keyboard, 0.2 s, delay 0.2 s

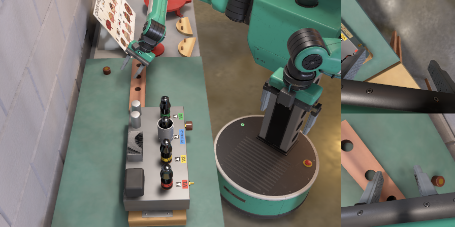R -178 988 1165, -52 83 -21, -81 -42 40, 54. L 284 671 612, 0 100 0, 75 0 -67, 110. Base. Camera 1094, 0 73 68, 100 1 0

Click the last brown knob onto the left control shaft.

R> a19 f3 w19 k6 e6 l2
